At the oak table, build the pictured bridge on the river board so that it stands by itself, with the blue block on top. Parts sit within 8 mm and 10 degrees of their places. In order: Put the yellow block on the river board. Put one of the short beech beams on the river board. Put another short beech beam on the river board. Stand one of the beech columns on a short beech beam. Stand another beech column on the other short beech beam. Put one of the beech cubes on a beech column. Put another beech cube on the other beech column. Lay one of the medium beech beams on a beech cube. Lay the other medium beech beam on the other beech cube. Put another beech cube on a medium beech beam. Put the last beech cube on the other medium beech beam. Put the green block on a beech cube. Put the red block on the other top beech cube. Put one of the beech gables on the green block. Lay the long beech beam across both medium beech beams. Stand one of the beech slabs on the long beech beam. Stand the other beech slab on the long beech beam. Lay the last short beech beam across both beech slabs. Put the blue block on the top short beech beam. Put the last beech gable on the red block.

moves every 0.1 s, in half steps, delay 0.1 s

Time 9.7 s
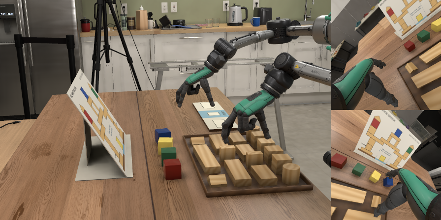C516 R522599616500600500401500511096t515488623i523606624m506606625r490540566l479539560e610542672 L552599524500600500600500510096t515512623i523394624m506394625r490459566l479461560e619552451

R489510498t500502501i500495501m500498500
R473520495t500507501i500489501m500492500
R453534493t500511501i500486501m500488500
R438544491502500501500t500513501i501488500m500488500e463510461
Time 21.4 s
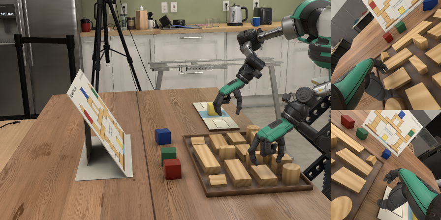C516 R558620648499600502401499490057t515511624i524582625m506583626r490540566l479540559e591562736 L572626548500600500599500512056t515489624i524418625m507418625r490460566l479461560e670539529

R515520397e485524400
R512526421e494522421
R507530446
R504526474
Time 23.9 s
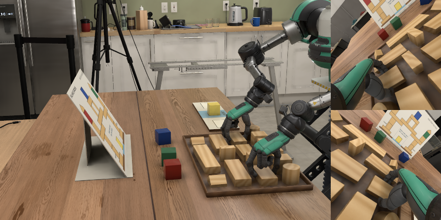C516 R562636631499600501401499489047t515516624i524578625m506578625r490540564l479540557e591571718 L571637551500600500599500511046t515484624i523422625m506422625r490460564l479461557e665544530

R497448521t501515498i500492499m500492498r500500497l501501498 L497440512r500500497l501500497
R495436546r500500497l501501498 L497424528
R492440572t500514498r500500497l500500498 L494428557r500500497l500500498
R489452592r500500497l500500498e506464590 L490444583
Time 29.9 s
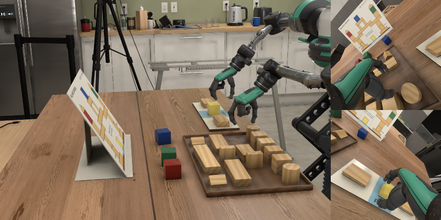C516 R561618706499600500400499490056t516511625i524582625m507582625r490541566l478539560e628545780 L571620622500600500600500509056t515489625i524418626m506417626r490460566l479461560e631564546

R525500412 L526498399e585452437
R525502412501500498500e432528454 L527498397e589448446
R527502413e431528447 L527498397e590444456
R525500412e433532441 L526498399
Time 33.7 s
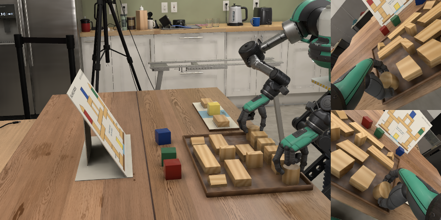C516 R579633640499600501400499490047t515513625i524575625m506576625r490541566l478539560e594572727 L590633545500600500600500509046t515486625i524426626m506425626r490460566l479461560e679533530

Rt501513498i499498500m500497499r500500497l501500497 Lt501489498i499503499m500503498r500500498l500499498
R500498500t501516497i499494499m500493498 L502496501t501482497i499504499m500504498r500500497l501500497
R500488500t501514498i499493499r500500497l501501497e494490499 L500484500t501484498i499506499m500506498l501500497
R500476504i499491498m500491498r500500497l501500498 L500466500i499508499m500508498r500500497l501499497
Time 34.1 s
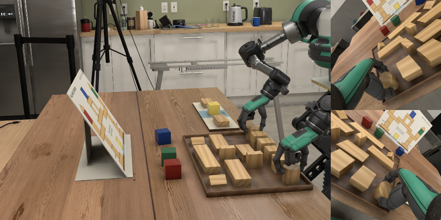C516 R579632640499600501400499490044t515517624i524576625m506577625r490541563l479540557e594571727 L590632545500600500600500509044t515484624i524425625m506424625r490460563l479461557e680532530

R496458514l500500498 L499444506r500500497l501500498
R492446528t500514498r500500497l500500498 L497428517l500500498
R486446550i500493499l500500498 L490432543t501485498r500500497l500500498
R481456570m500493499r500501497l500501498e508464572 L483446571
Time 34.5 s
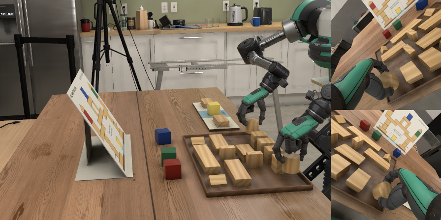C516 R578623644499600501400499490044t515516624i524575625m506575625r490540560l479540554e593567734 L590620547500600500600500509044t515484624i524426625m506425625r491460561l479461555e684527531

R477468584e517460585 L477466593r499499497l500499498
R475478588502500501500e528464589 L473482603
R474484589r499501498l500501498e540466589 L473494607
R474486589e548464587 L473498607r500499499l500499499
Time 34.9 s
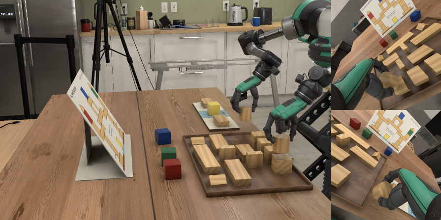C516 R573617663499600501400499490044t515516624i524575625m507576625r490541558l479541553e599559753 L585614568500600500600500509044t515484624i524426625m507425625r490459558l479459552e676534529

R474488589e554464581 L473500607
R474490589e560464576 L473500607
R476490591e565462570 L473500607r500499499
R476490591 L473500607
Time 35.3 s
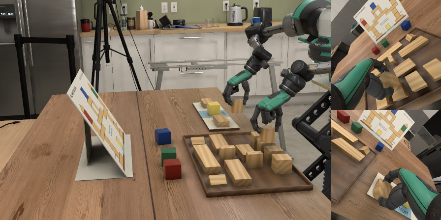C516 R567614685499600501400499490044t515516624i524575625m507576625r490542556l478541551e612551769 L578614594500600500600500509044t515484624i524426625m507425625r490458557l478459552e657548531

R474490589 L473500607e397560539
R474488589 L473500607e396556552
R473488591 L473500607e399552563
R475490592 L473500607e405548573
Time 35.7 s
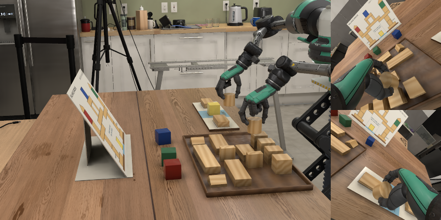C516 R562612705499600501400499490044t515516624i524575625m507576625r490542556l478541551e628543780 L573614617500600500600500509044t515484624i524426625m507425625r490458556l478459551e635560542

R476494591 L473500607e412542580
R474494589 L473500607e420534587
R474498589 L474500608e428528592
R476500591 L473500607e435522596
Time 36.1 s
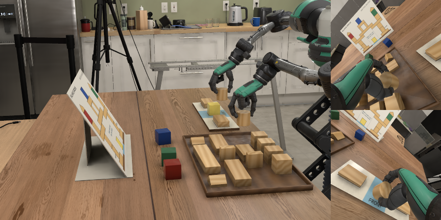C516 R557611724500600501400500490044t515516624i524575625m507576625r490542556l478541551e640539784 L567614641500600500600500509044t515484624i524426625m507425625r490458556l478459551e617568560

R476502591 L474500606e443516599
R475504592 L474500606e452512602
R474508589t502515498m499492497r500501499 L473500607499500502500e460506605
R475514588 L473502607e468502607
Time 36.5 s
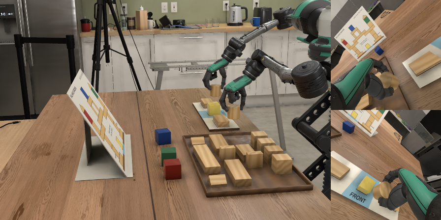C516 R551612744500600501400500490044t515516624i524575625m506576625r490542556l478541551e647536785 L561615664500600499600500510044t515484624i524426626m507425625r490458556l478459551e607570583

R476520586 L474508606e478500603
R479524578 L475512599e485498598
R484528558 L481520577
R490530536 L486526550
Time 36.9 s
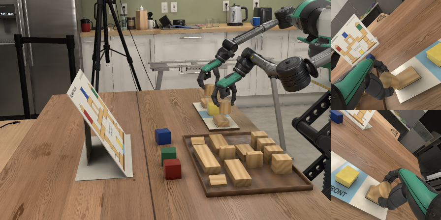C516 R547618761500600501400500490044t516516624i524574625m506575625r490543556l478542551e646537785 L556617685500600498600500510044t515484624i524426625m507425625r490458556l478459551e603570604

R497522517 L494524522
R501514503 L499518506
R501508498 L501510498
L499504497
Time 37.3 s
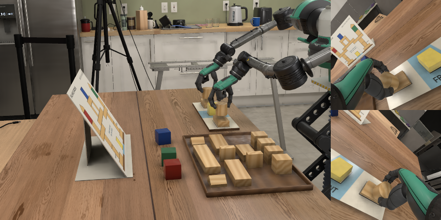C516 R547622763500600501400500490044t516516624i524574625m506575625r490543556l478542551e645537785 L556622688500600499600500509044t515484624i524426625m507425625r490458556l478459551e604572608

hold
L500500500
Rt500515498m500493499
hold
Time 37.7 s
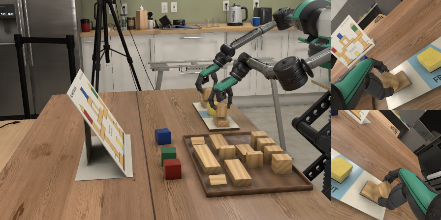C516 R547622763500600501400500490044t515516624i524574625m506576625r490543556l478542551e645537785 L555622688500600499600501509044t515484624i524426625m507425625r490458556l478459551e604572607

hold
R499508497498500499500 L497508501501500498500
R499518497t500511499i499495500m500494499 L497516501t500489498i500506499m500505499
R501516498498500499500t500504500i500498500m500498500 L497514501t500496500i500502500m500502500
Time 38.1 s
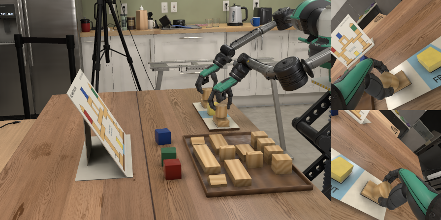C516 R547625762500600500400500490044t515516624i524575625m506576625r490543556l478542551e644538785 L555624688500600499600500509044t515484624i524426626m507424625r490458556l478459551e605572608

R500506500t500499500i500501500m500501500 L500506500t500501500i500499500m500499500
Rt500499500 Lt500501500i499498500m500499500
Rt500499500i500502500m500502500 Lt500501500i500498500m500498500
R500498500t500498500i500503500m500503500 Lt500502500i500498500m500498500
R500494500t500496500i500505500m500505500r500499501l500499501 L500494500t500505500i500494500m500495500r500501501l500501501
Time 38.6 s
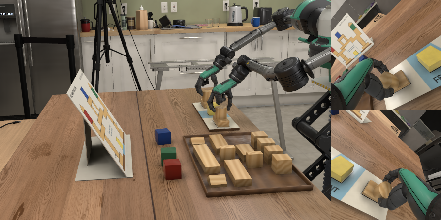C516 R547625762501600500400501490048t515514625i525577625m506578626r490543556l478542551e644538785 L555625688500600499600500509048t515486624i524423626m507422625r490458556l478459551e605573608

R500476500t500497500i500505500r500499502l501498503 L500480500t500503500r500503503l500501504
R502460497i499503500r500500505l501498505 L501464498t500501500r500501506l500501503e490482494
R507446481r500499504 L506452487r500501505l501502503e484472481
R510442460r500499507 L508446472l501502503e486474466
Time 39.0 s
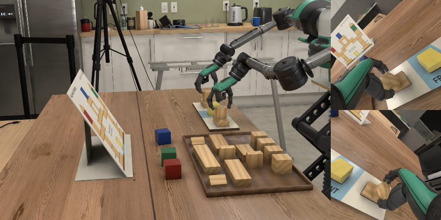C516 R547619762500600500400500491056t515511625i524582625m506582625r490542559l479539555e647537785 L555619688500600499600500509056t515489624i524418626m507418625r490460561l478460555e603569606

R517454433m501500500l500500502 L513454447r500500502e494486445
R523470411t500501500 L520468428r500500502e503494425
R526486399r500500502l500500502 L524484414r500500502l500500502e513500412
R525496396 L525494408r500500502e520502409
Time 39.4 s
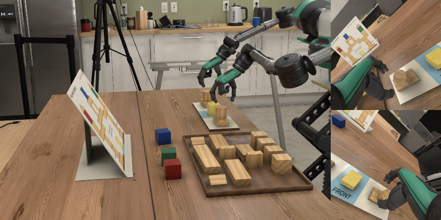C516 R551610743500600500400500491056t515511625i524582625m507582625r490541565l478539558e647536785 L559611673500600500600500509056t515489624i524418626m507418625r490460564l479462558e603567591

R527504397l500500502 L528502407e526502406
R527506397 L527506409501502498500l500499501e534500408
R527506397l501500501 L525508408r500500501e540496410
R527506397500502500500 L525508408
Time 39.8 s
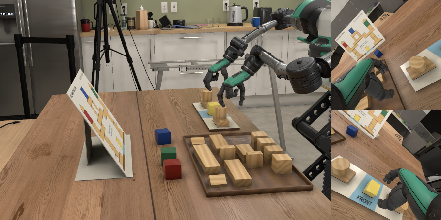C516 R556611724500600500400500491056t515511625i524582625m507582625r490540566l478539559e638539783 L564611655500600500600500509056t515489624i524418626m507418625r490460565l479461559e610567571

R530506396 L527508409498502499500
R527506397 L525508408
R527506397e422530460 L527508409e564478422
R527506397e418530450 L527508409e567470424
